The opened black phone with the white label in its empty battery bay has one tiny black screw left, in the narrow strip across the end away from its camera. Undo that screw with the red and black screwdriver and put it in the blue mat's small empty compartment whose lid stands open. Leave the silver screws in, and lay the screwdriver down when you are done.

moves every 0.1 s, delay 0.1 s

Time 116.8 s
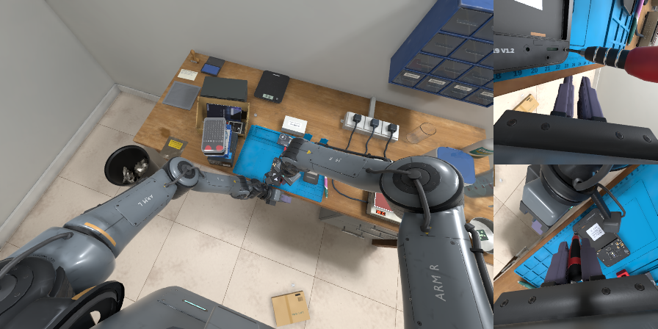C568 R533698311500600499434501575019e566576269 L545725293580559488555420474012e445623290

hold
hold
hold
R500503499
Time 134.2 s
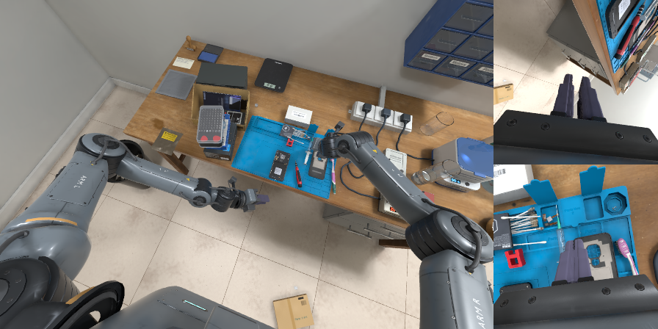C569 R583692344516587546594500467001e598603247 L521699285576564511561424523012e407613296

R524508523508500498500
R519507518507500498500
R513505513505500498500
R506503507
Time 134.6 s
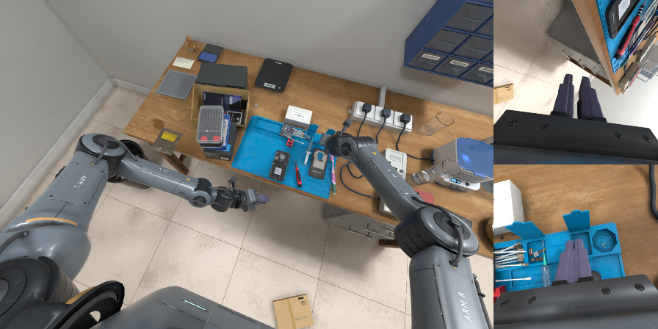C569 R594695354520580556594500466001e593605249 L521699285576564511561424523012e407613296

R501501502
hold
hold
hold
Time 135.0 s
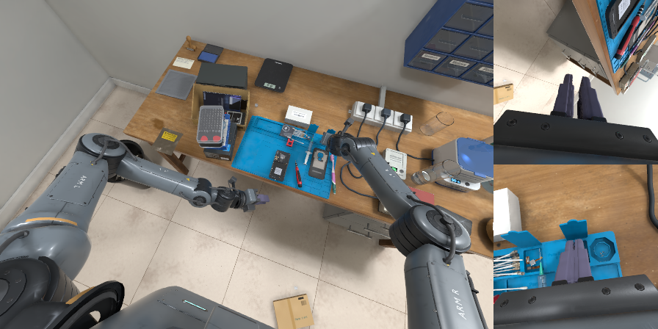C569 R596696356521579558594500466001e592606249 L521699285576564511561424523012e407613296

hold
R501505500
R501509499
R500510499
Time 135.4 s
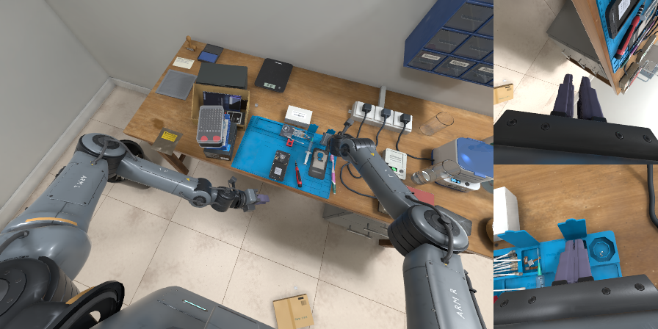C569 R596698356521579558594500466001e591606249 L521699285576564511561424523012e407613296

R500509500
R500507501
R500504500
hold
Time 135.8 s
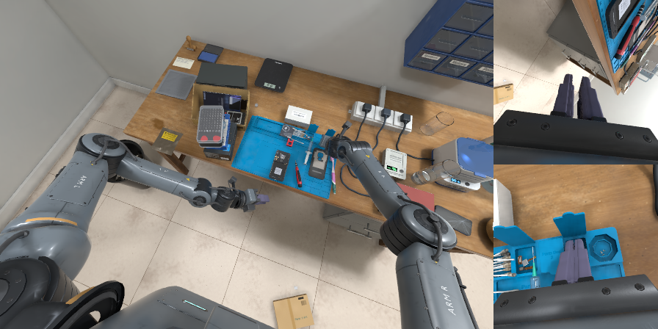C569 R596701356521579558594500466001e589608250 L521699285576564511561424523012e407613296

hold
hold
R500500500500500500510
R500500500500500500507
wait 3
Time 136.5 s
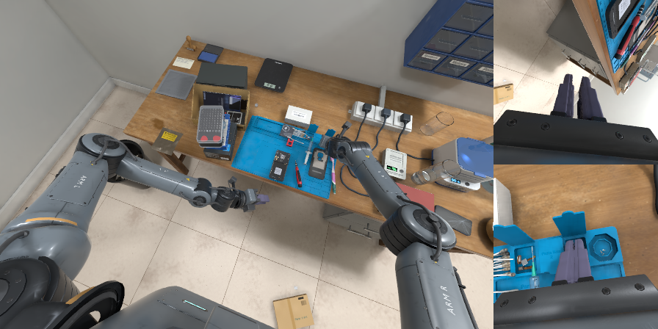C569 R596701356521579558594500466005e588609250 L521699285576564511561424523012e407613296

hold
hold
hold
hold
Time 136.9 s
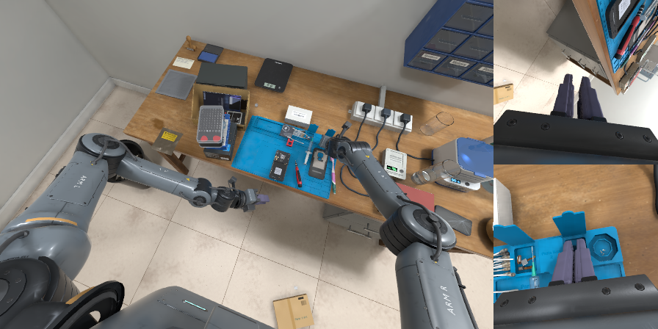C569 R596701356521579558594500466006e588609250 L521699285576564511561424523012e407613296

hold
R500496500
R499492498
R498487492
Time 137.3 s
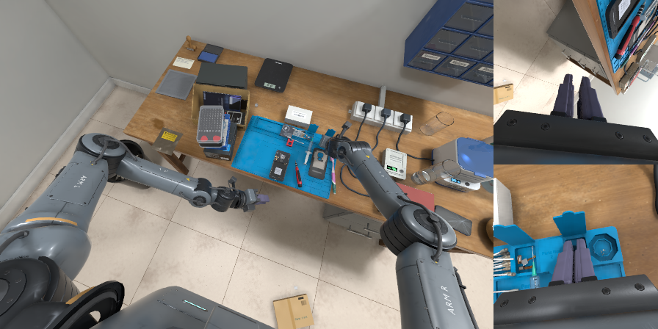C569 R596701356521579558594500466006e589608250 L521699285576564511561424523012e407613296

R496483486
R494480482
R493481480500500500539
R493484481
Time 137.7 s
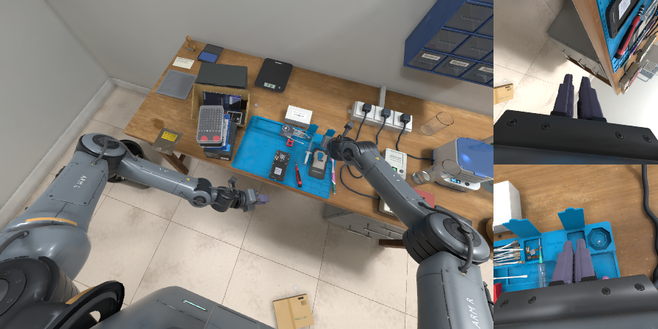C569 R594693350521579558594500466006e599604244 L521699285576564511561424523012e407613296

R494486483
R495488487
R497491490
R498495495
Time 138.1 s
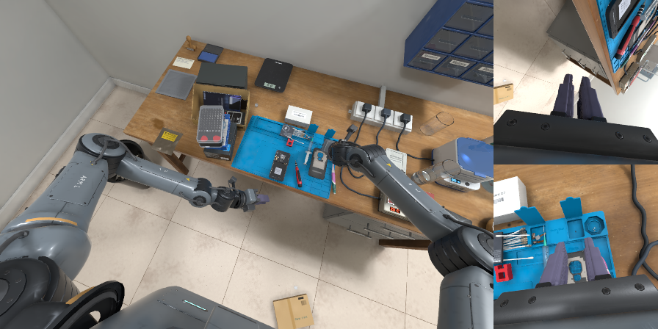C569 R592687343521579558594500466035e607601238 L521699285576564511561424523012e407613296

hold
hold
hold
hold
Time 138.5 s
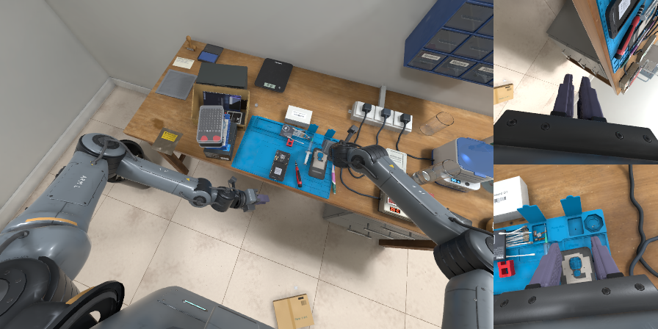C569 R591685342521579558594500466045e608601237 L521699285576564511561424523012e407613296

hold
hold
hold
hold
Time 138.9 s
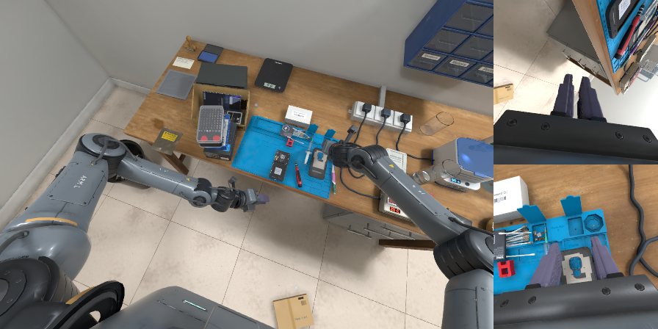C569 R591686342521579558594500466045e608601237 L521699285576564511561424523012e407613296

hold
hold
hold
hold
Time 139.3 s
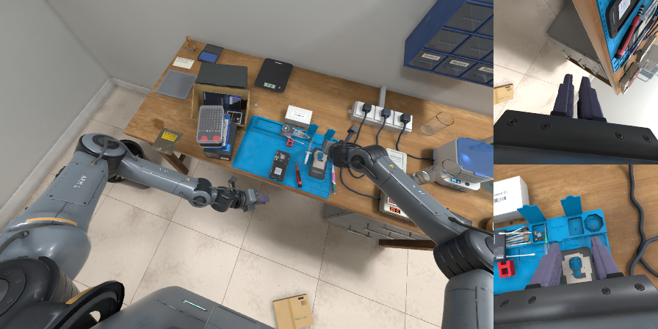C569 R591686342521579558594500466045e608601237 L521699285576564511561424523012e407613296

done
